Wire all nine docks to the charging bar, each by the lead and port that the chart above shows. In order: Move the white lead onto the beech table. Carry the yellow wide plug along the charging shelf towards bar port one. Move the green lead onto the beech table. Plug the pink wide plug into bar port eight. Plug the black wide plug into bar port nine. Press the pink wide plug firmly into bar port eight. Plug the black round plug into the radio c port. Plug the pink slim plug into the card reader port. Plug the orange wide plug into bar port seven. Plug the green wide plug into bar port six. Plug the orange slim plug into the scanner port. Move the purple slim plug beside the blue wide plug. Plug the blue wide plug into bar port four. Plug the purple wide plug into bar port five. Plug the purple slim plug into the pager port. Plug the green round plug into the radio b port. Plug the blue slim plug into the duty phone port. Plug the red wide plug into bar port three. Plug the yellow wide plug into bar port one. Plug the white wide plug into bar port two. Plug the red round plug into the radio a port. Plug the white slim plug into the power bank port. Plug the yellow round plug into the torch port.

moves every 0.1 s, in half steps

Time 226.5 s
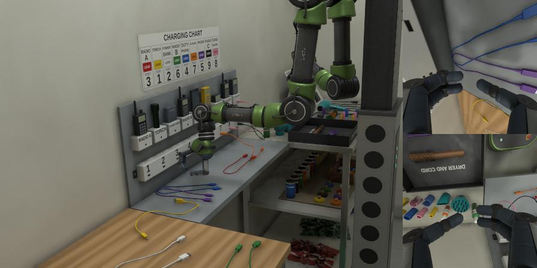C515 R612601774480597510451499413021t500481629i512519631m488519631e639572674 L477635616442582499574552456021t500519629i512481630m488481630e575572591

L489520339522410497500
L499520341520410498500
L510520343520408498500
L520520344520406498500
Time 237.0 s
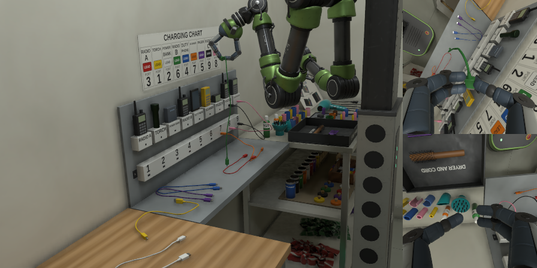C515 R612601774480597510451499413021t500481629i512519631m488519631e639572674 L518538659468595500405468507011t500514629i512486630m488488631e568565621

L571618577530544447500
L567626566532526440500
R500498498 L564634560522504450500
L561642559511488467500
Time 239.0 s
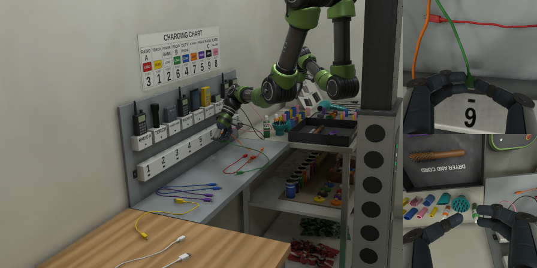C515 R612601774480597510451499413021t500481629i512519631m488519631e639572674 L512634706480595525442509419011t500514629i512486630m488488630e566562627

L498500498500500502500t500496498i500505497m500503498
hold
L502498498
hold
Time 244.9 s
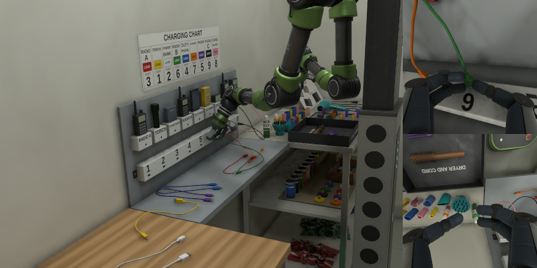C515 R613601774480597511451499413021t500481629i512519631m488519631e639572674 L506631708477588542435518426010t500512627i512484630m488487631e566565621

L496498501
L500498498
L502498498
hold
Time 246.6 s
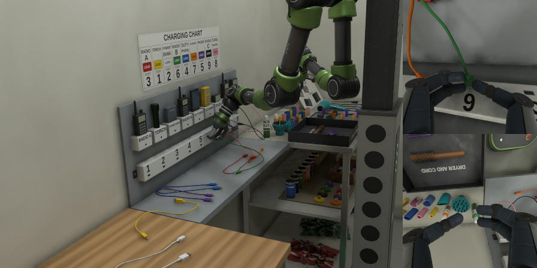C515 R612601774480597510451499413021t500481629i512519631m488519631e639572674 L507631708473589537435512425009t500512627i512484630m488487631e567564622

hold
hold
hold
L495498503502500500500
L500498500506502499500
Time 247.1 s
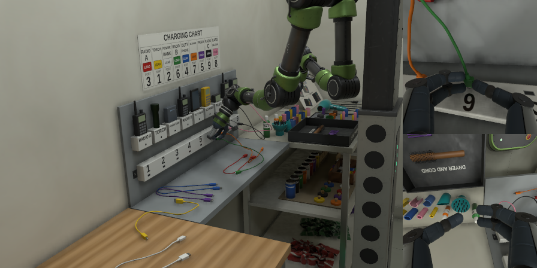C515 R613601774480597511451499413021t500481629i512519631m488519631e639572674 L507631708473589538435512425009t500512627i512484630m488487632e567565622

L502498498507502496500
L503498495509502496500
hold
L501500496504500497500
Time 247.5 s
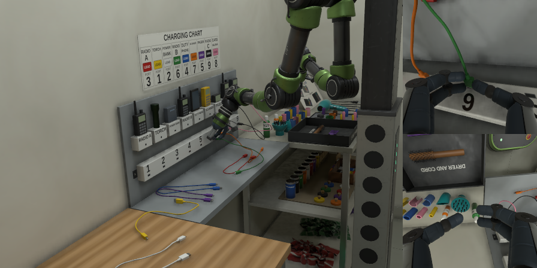C515 R612601774480597510451499413021t500481629i512519631m488519631e639572674 L507631708475587542435517426009t500512627i512485630m488487632e568566619

L498500498502500498500t500486491i500514493m500514490
L494500499502500498500t500490494i500511495m500512492
L492498502t500489494i500512495
L491498504500500500500t500488493i500513494m500514491
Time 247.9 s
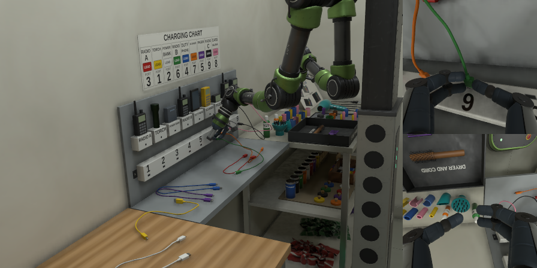C515 R612601774480597510451499413021t500481629i512519631m488519631e639572674 L507631708476587543435519426009t500512627i512484630m488487632e567566619

L489498504498500502500t500486491i500515493m500515490
L487498507t500485490m500516489
hold
hold
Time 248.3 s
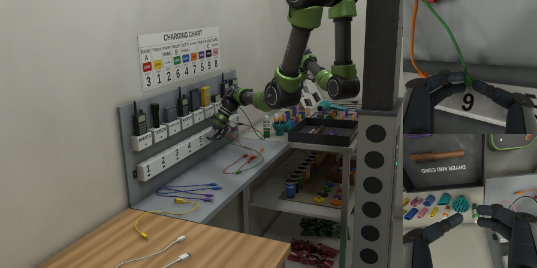C515 R613601774480597510451499413021t500481629i512519631m488519631e639572674 L507631708476588542435518426009t500512627i512484630m488487632e567565620

hold
L492498502502502502500
L496500499505504503500
L497500496509508506500
L499502496511512506500
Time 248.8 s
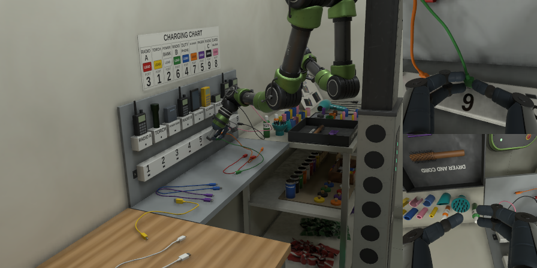C515 R612601774480597510451499413021t500481629i512519631m488519631e639572674 L507631708476586544433518428009t500512627i512484630m488487632e568566618

L497502496513510503500
L496500499513508501500
L494500501506504501500
L491500504498502502500
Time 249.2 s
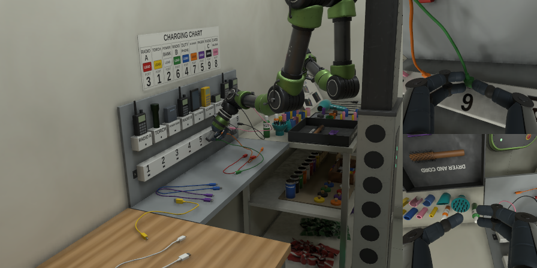C515 R612601774480597510451499413021t500481629i512519631m488519631e639572674 L506631707477583551429522432009t500512626i512484630m488487632e569568614

L489500504496500503500
L487498507
hold
hold
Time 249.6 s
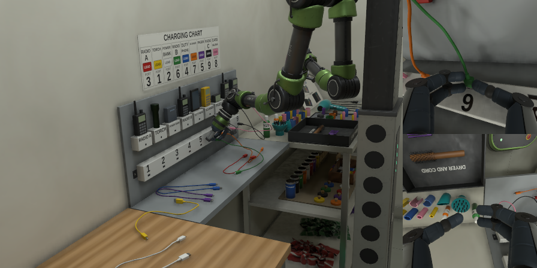C515 R613601774480597510451499413021t500481629i512519631m488519631e639572674 L506631707476583550429520432009t500512626i512484630m488487632e569567615

hold
L494498501
L502498498
L507500494500498500500
L513502493500496500500
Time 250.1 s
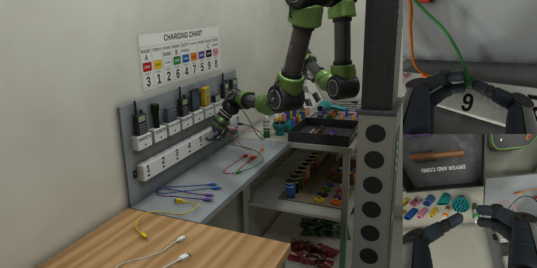C515 R612601774480597510451499413021t500481629i512519631m488519631e639572674 L506631707476583550429520432009t500512626i512484630m488487632e569568614

L518506490500494500500
L520508490500494500500
L515508493t500487492i500514493m500514490
Lt500490495i500511495m500512492
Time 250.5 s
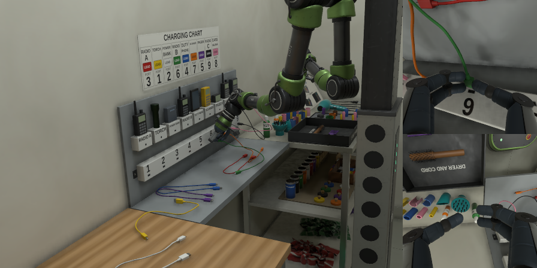C515 R612601774480597510451499413021t500481629i512519631m488519631e639572674 L509632706474583549431520430009t500512626i512485630m488487632e571568613

hold
hold
L502498498m500511492
hold
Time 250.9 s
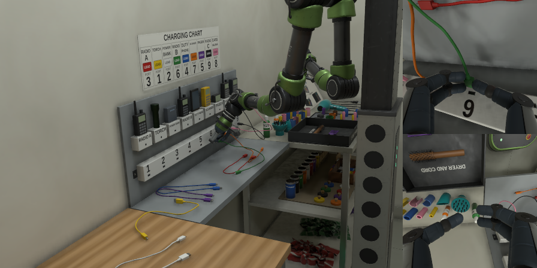C515 R612601774480597510451499413021t500481629i512519631m488519631e639572674 L509633706474583549431520430009t500512627i512485630m488487632e571568613

L500492498507496492500
L498488498514494487500
L494488501514494489500
L492490502509496494500
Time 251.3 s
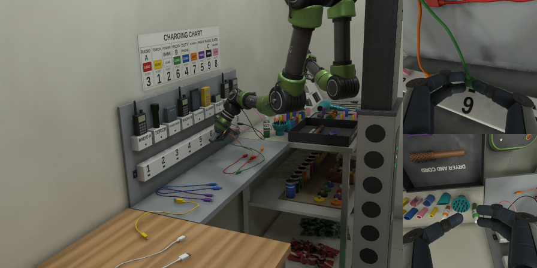C515 R612601774480597510451499413021t500481629i512519631m488519631e639572674 L509631707477582553435527429009t500512627i512485630m488487632e570568612

L494494501
L494494501
L496498501
L496498501
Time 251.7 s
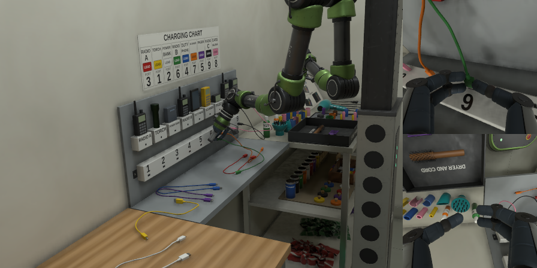C515 R612601774480597510451499413021t500481629i512519631m488519631e639572674 L508631707477581554435529429009t500512627i512485630m488487632e570568613

hold
hold
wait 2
L500498498
L498498498502500500500
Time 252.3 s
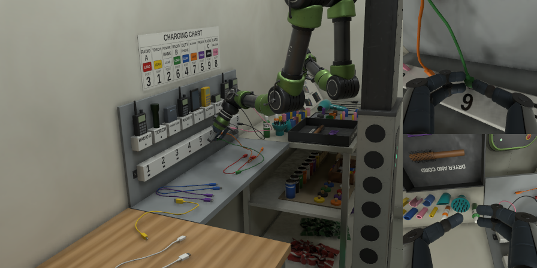C515 R612601774480597510451499413021t500481629i512519631m488519631e639572674 L507631707477581554435529429009t500512627i512485630m488487632e569568613

L496498501504500497500
L494498501505500497500
L494496501502500500500t500489493i500512494m500512492
L494496501496500503500t500487491i500513493m500513491
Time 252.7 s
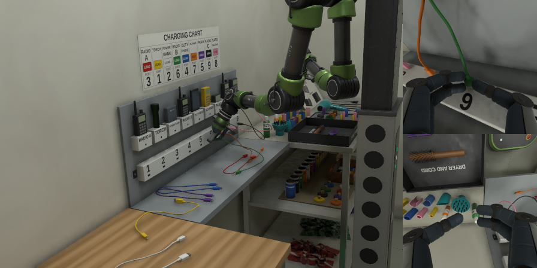C515 R612601774480597510451499413021t500481629i512519631m488519631e639572674 L507631708478580555436531430009t500512627i512485630m488487632e569568613

L493496504t500486490i500514492m500515490
L493498504t500485490i500515492
hold
L495498503502500500500
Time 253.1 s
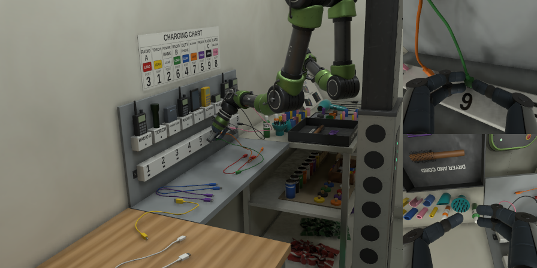C515 R612601774480597510451499413021t500481629i512519631m488519631e639572674 L507631708477581553435528429009t500512627i512485630m488487632e569568614

hold
hold
hold
L495498503504500499500
L493498504
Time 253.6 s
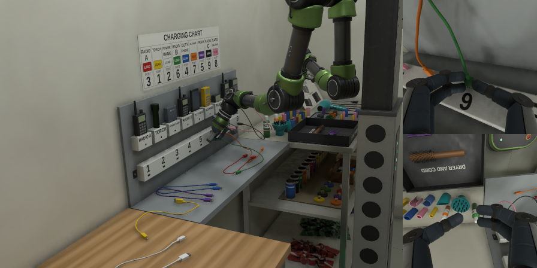C515 R612601774480597510451499413021t500481629i512519631m488519631e639572674 L507631708478581554435529429009t500512627i512485630m488487632e569568614

L491498504500500500500
L491496504496500503500
L491496506
L491498506500500502500
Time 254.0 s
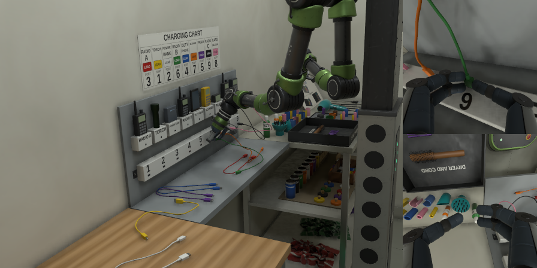C515 R612601774480597510451499413021t500481629i512519631m488519631e639572674 L506631708477581553435528429009t500511626i512485630m488487632e568568615

L491498506502500500500
hold
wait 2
L489496506
L487498507
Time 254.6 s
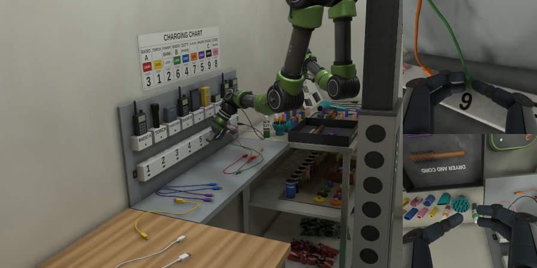C515 R612601774480597510451499413021t500481629i512519631m488519631e639572674 L506631708478581554435529429009t500511626i512485630m488487632e568568615

L485498507
L484498510
hold
L489496506
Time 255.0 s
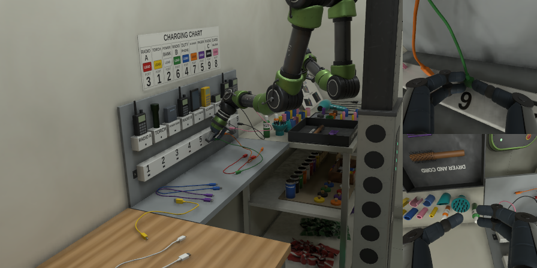C515 R612601774480597510451499413021t500481629i512519631m488519631e639572674 L505631708478581554435529429009t500511626i512485630m488487632e568567615

hold
hold
hold
L495496503
L500496500
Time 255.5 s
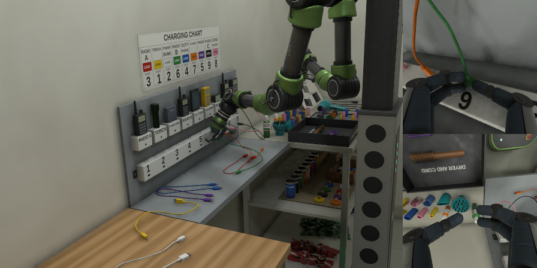C515 R612601774480597510451499413021t500481629i512519631m488519631e639572674 L505631708478581554435529430009t500511626i512485630m488487632e568567615

L504498497
L505498497
hold
hold
L505498497t500489494i500513494m500513491
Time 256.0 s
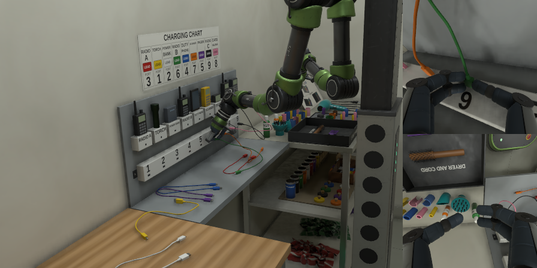C515 R612601774480597510451499413021t500481629i512519631m488519631e639572674 L505631708477581554435529429009t500511626i512485630m488487632e568568614

hold
Lt500487492i500514493m500514490
Lt500489493i500511494m500511492
L502498498t500496498i500504498m500504498
L500498498t500501500i500499500m500499500
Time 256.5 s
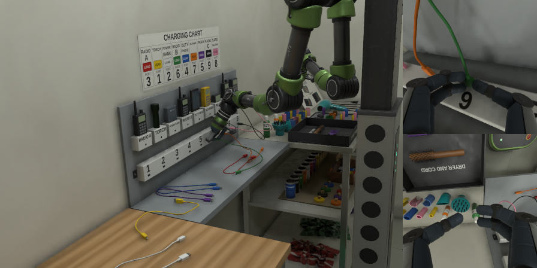C515 R612601774480597510451499413021t500481629i512519631m488519631e639572674 L505631708478581554435529429009t500512627i512485630m488487632e568568614

Lt500502500i500498500m500497500
Lt500503500i500497500m500496500
L500498500502500502500t500503500i500497500m500496500
L502498498503500504500t500503500i500497500m500497500
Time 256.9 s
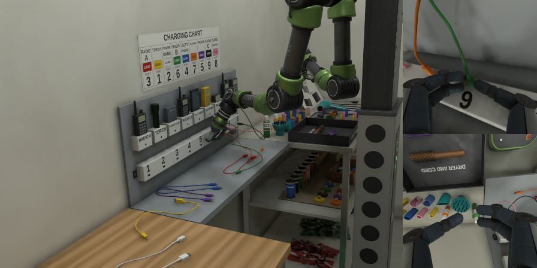C515 R612601774480597510451499413021t500481629i512519631m488519631e639572674 L505631709477581554435529430016t500516627i512482630m488483632e568568615

L507494492504500507500
L511488485504500509500i500499500m500497499
L516480478507500513500t500502501i500501500m500498499
L519474474510500516500t500502502m500499499
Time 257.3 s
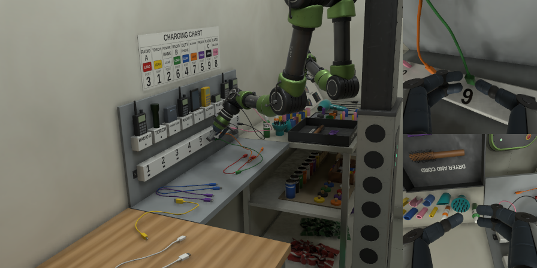C515 R612601774480597510451499413021t500481629i512519631m488519631e639572674 L507629707473578557434527430020t500518628i512481630m488481631e571569611

L524474470512500520500
L525476472512500520500
L518484480509500514500
L510490488
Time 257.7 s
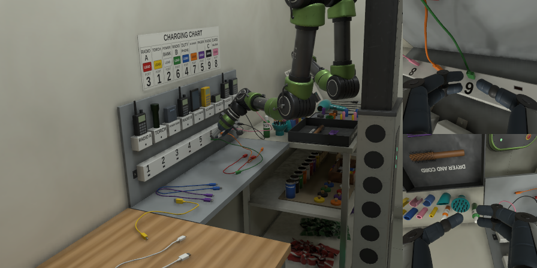C515 R612601774480597510451499413021t500481629i512519631m488519631e639572674 L510625703465571561431525432021t500519629i512481630m488481631e576571602

hold
Lt500501500
hold
L504498497
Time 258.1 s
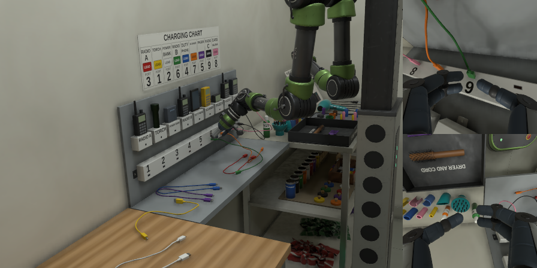C515 R612601774480597510451499413021t500481629i512519631m488519631e639572674 L510625703465571561431524432021t500520629i512482630m488481631e576571601

L521488492
L542474487498504500500
L571456487493518497500
L594446490489534494500
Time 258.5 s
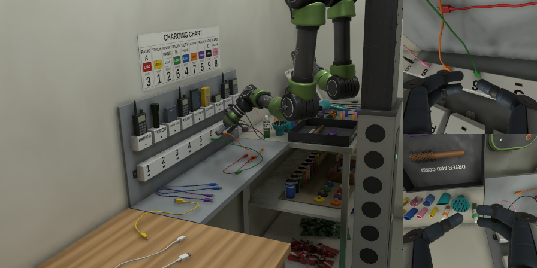C515 R612601774480597510451499413021t500481629i512519631m488519631e639572674 L518620701469572562427523435022t500520629i512482630m488481631e578572598

L608446500480554492500
L616454508474570493500
L614468517471580496500
L611484522469584498500
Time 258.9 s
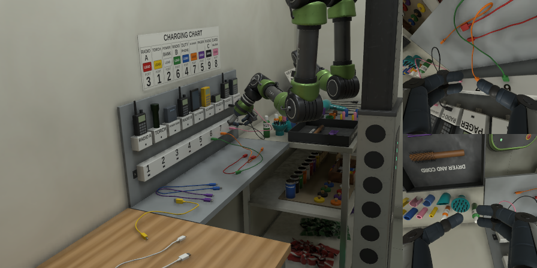C515 R612601774480597510451499413021t500481629i512519631m488519631e639572674 L538613703495582557408519465022t500520629i512482630m488481631e580572594

L608500526468584503500
L606514529468584505500
L605532535470582510500
L606548539472582512500
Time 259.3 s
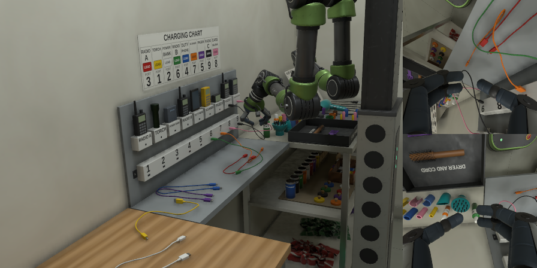C515 R612601774480597510451499413021t500481629i512519631m488519631e639572674 L555616707514591540401513505022t500520629i512482630m488481631e580572599

L602570546475576516500
L595590552479568515500
L574610560486548511500
L548618565493530508500
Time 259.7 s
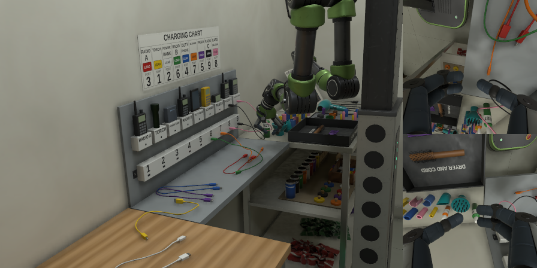C515 R612601774480597510451499413021t500481629i512519631m488519631e639572674 L572633717518597519411508545022t500520629i512482630m488481631e581570611

L514606565
L484584559
L467554546502500500500
L462532533
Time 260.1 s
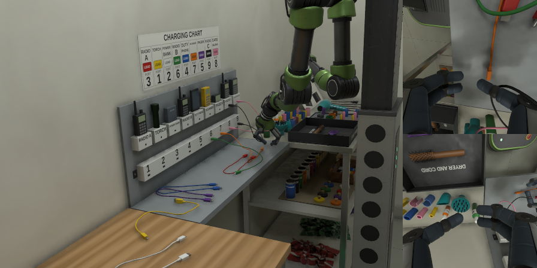C515 R612601774480597510451499413021t500481629i512519631m488519631e639572674 L571646726518597517413507548022t500520629i512482630m488481631e580564626

L475514518
L487504507
hold
hold
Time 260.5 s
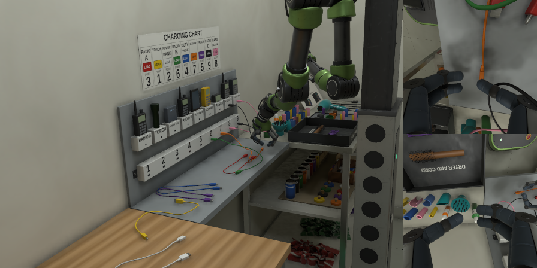C515 R612601774480597510451499413021t500481629i512519631m488519631e639572674 L568648729518597518413507548022t500520629i512482630m488481631e579563630

hold
L494502499
L486508503
L483512506
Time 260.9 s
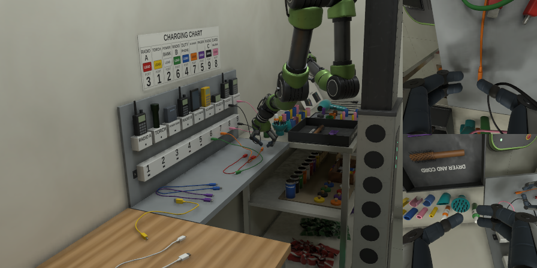C515 R612601774480597510451499413021t500481629i512519631m488519631e639572674 L566649730518597518413507548022t500520629i512482630m488481631e579562630

L481514506
L482520504
L485526505
L492528502
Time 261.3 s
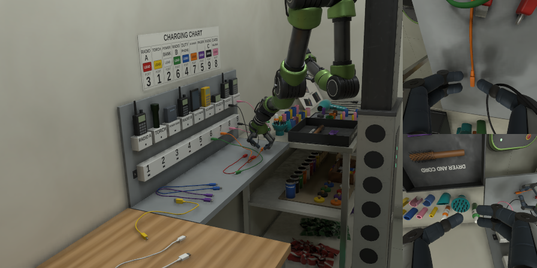C515 R612601774480597510451499413021t500481629i512519631m488519631e639572674 L563653731518597518413507548022t500520629i512482630m488481631e577560634

L496524501
L500514498
hold
hold
hold
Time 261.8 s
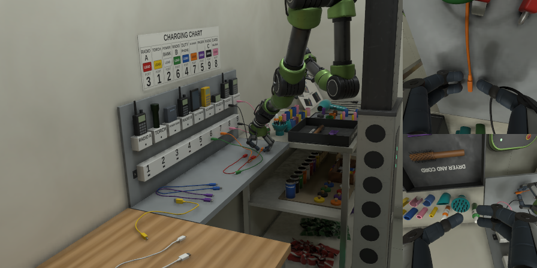C515 R612601774480597510451499413021t500481629i512519631m488519631e639572674 L563655731518597518413507548021t500519628i512482630m488481631e577558637

Lt500496501i500505500m500506499
hold
Li500505500
Lt500496501i500505500m500505500
